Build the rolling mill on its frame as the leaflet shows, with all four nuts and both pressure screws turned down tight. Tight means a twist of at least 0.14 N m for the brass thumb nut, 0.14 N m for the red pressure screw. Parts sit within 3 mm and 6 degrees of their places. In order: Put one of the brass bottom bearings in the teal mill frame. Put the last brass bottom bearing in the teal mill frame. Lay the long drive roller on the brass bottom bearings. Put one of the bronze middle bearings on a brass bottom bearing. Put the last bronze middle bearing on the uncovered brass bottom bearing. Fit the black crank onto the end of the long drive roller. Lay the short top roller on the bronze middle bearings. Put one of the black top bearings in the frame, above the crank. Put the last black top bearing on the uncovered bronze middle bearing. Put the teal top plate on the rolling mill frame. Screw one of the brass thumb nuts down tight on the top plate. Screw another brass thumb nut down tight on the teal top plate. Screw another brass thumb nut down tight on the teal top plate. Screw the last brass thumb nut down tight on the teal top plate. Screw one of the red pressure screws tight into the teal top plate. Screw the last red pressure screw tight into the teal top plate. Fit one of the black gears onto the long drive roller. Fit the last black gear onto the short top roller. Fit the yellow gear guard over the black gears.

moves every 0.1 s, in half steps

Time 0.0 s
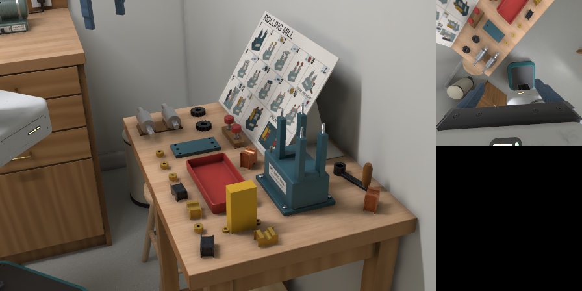C528 R433583559501600500458500409110e342507555

hold
B501500498
B502500493
B505500485
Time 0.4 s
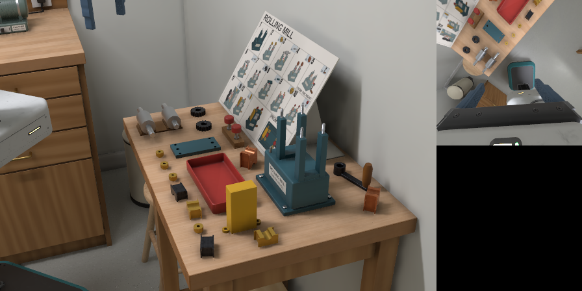C528 R434583558501600500458500409110e343507554

B508500473
B510500463
B512500453
R498500499 B515499442
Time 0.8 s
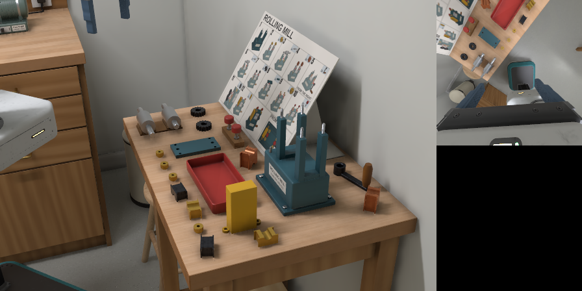C528 R437583549501600500452500412110e346507552

B519498432
B520499425
B522499416
B524497407
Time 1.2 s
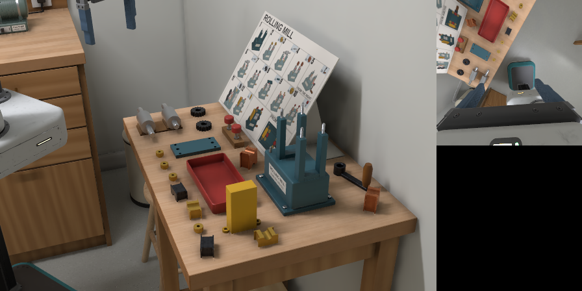C528 R442583528501600500440500420110e351507545

R501500493 B525496399
B525497393
B528494390
B532491392
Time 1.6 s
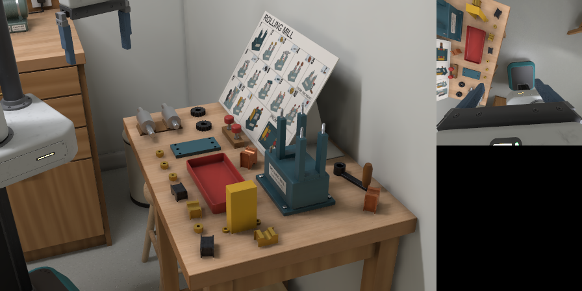C528 R440583495501600499422500437110e357507534

B530495395
B530494392
R501498508 B534488404
B532491411
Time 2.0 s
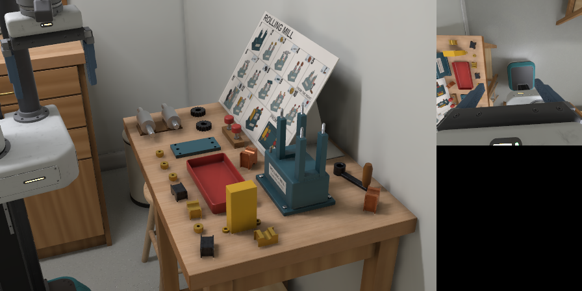C528 R430583461500600499409500459110e359507519

B528495411
B530489419
B529487420
B525490416
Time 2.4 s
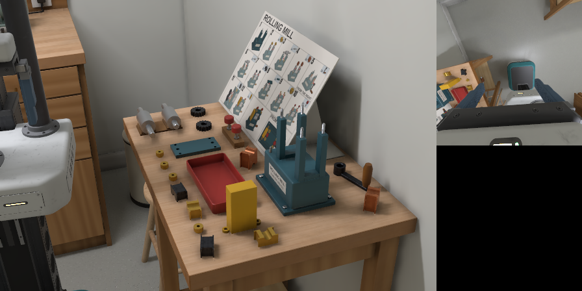C528 R412584427501600500401501487110e361507505

B526487417
B527482428
B524484424
B523483423
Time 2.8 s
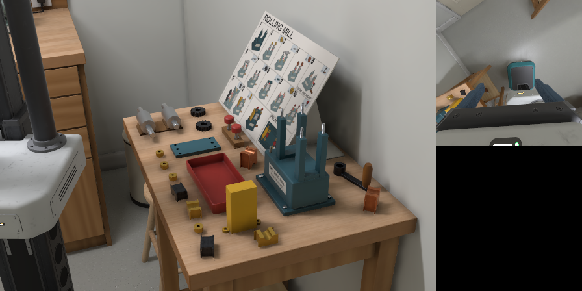C528 R394583409500600499400500508110e359507494

B526478439
B523479442
B519482445
R515496509 B519478457
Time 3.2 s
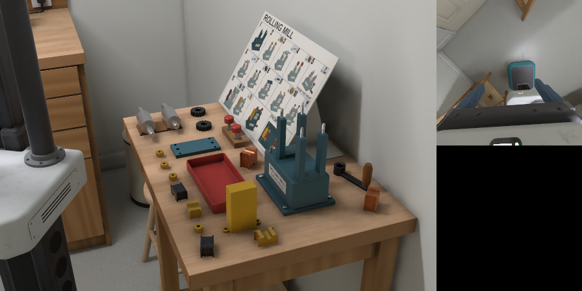C528 R377583395500600499403500524110e355507484

B517477466
B513478470
B511478478
B508476488
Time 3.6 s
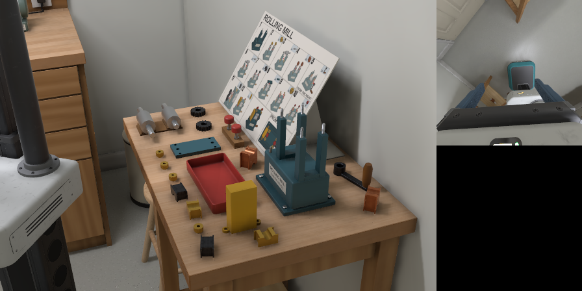C528 R365583388500600499405500533110e352507479

B505476495
R505500504 B503476499
B503476502
B504476509
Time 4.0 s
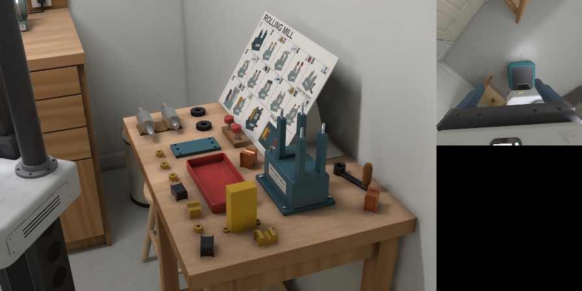C528 R365583388500600499405500533110e352507478

B506476517
B507477528
B509477542
R502500501 B511477554
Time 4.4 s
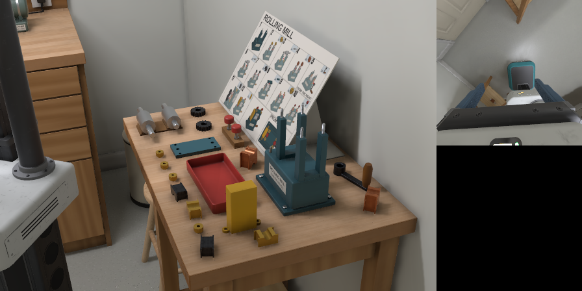C528 R366583386500600499405500531110e351507476

R503500500 B513478567
B514478581
B515479593
R503500500 B517480603
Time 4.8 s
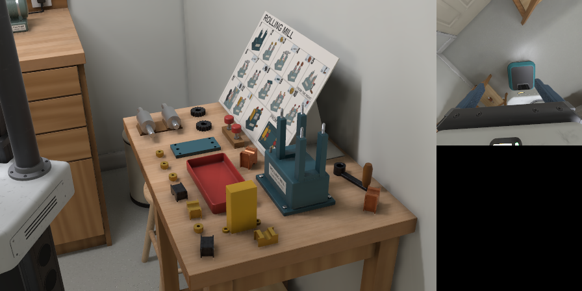C528 R376583383500600499402500521110e352507472

B519481610
R501500498500498500500 B521482618
R500500500 B523483625
B524484631
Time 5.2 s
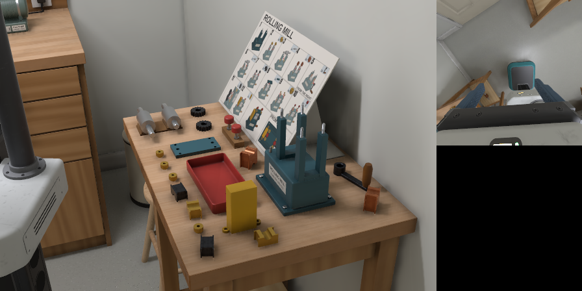C528 R393583383500600499400500503110e354507466

B525485637
B527487642
B529489647
B529490651
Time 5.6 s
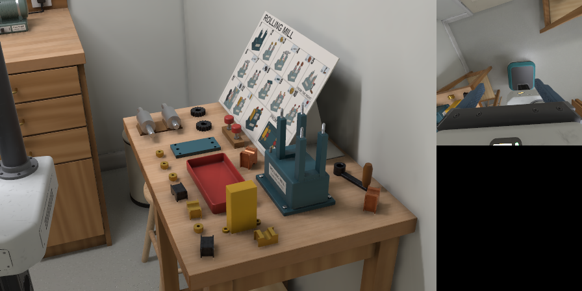C528 R415583386500600499402500482110e358507459

R503502500 B528489654
B530492656
B532496656
R515506494 B527492653
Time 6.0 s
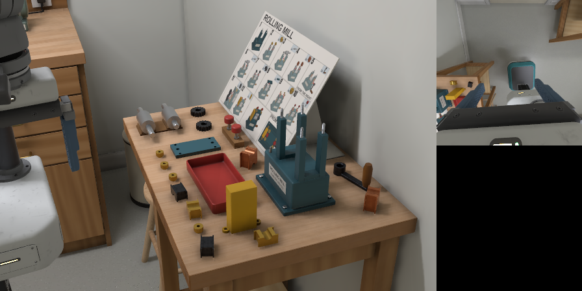C528 R442584395500600500410500456110e366507451

B524492653
B528500643
B527500637
B524495633
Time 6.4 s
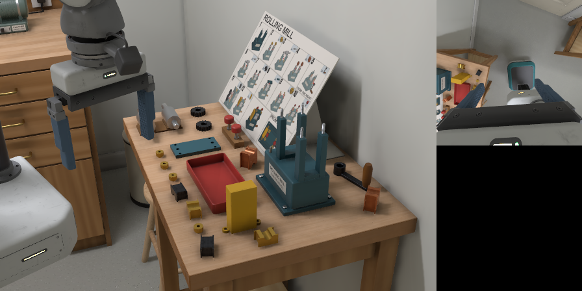C528 R462584414499600500426499433110e375507446

B526499639
B528504635
B523499627
B522499630
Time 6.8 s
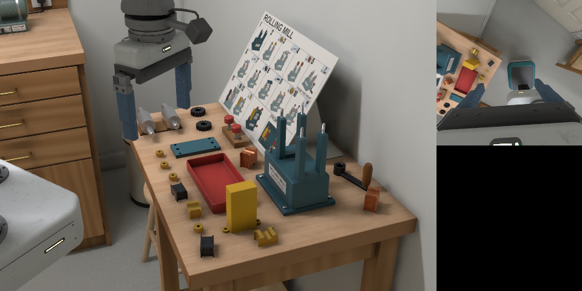C528 R475583434501600500446500416110e384507443

B525505623
B522504616
B519499608
B521503604
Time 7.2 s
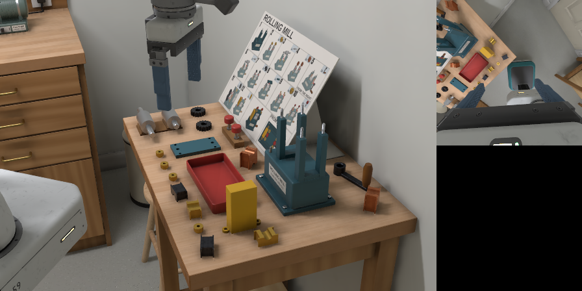C528 R483582456502600500468501405110e394507444

R506502502 B521507595
B518503586
R489494489 B517503585
B517507574
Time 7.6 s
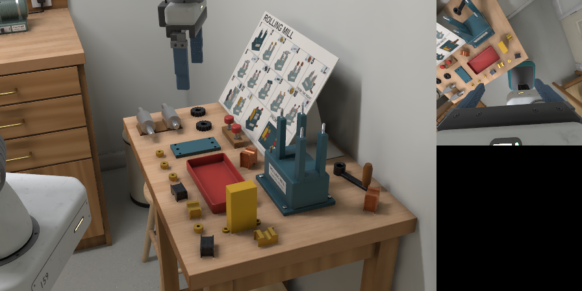C528 R487582475501600501486501401110e401507445

B514506567
B511504559
R490492490501502498500 B511507551
B509508542
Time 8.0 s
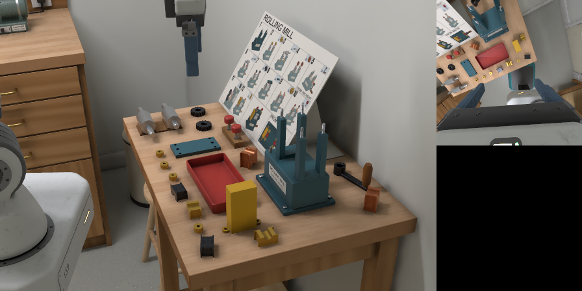C528 R488583489501600500499500400110e407507448

R508506506 B506507534
B505507527
B504508519
B502508510
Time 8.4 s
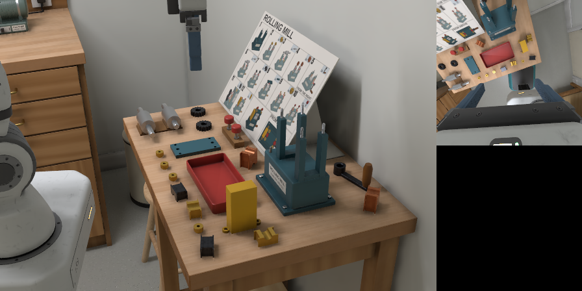C528 R488583496501600500505500400110e409507449

R502500497
R495496494
hold
hold
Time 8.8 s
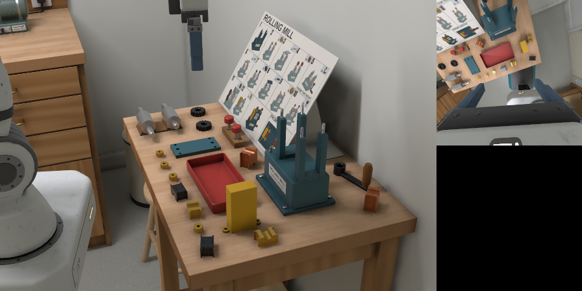C528 R488583495501600500505500400110e410507449

hold
hold
hold
hold
hold
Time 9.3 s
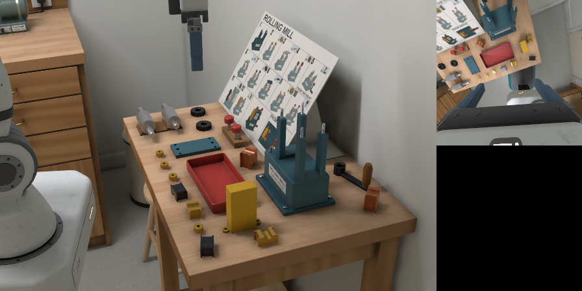C528 R488583495501600500505500400110e410507449

R506508489 B500500500
R513518477500500500489
R525532461499498504500
R529542449498498506472
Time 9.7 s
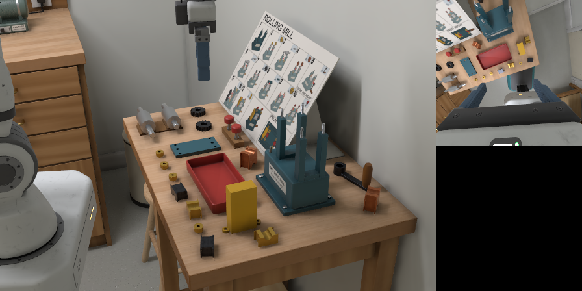C528 R492588490499600500506500400098e411507449

R538552438497494510500
R544562430496492515472
R547570430495490516500
R544572433494490518473
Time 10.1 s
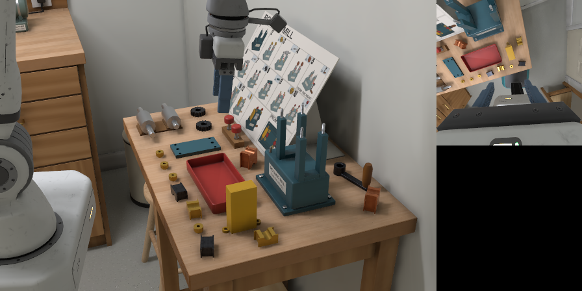C528 R500601476489599497512498401062e422509452

R546574437494490518500
R548578441495490519486
R548582448495490519500
R546586457495490519500
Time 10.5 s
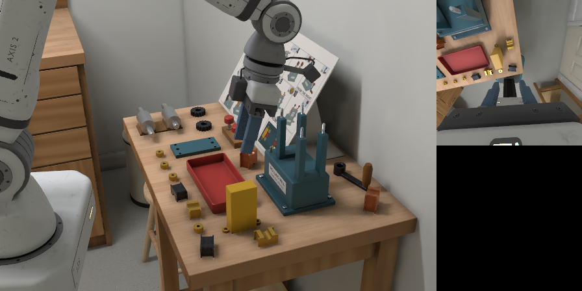C528 R509614466477597493518498402043e442514454

R545590469495490519500
R544594479497490520500
R540596491497490520500
R534598501497492518500
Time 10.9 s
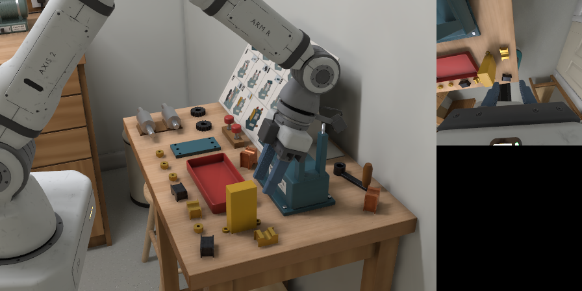C528 R519636461462592488526498404043e464527456

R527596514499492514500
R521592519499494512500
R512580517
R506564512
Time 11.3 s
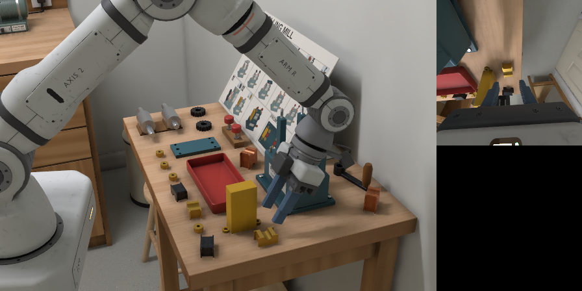C528 R523654465456589486530499404043e479541460

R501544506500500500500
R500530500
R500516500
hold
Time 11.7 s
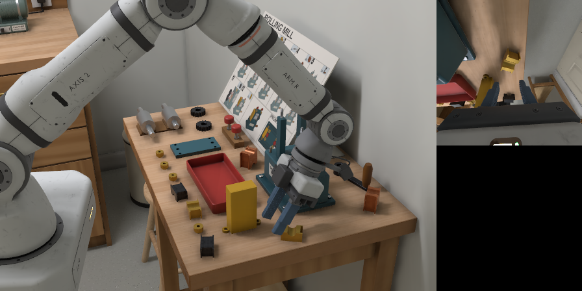C528 R523659465456589486530499404043e482545461

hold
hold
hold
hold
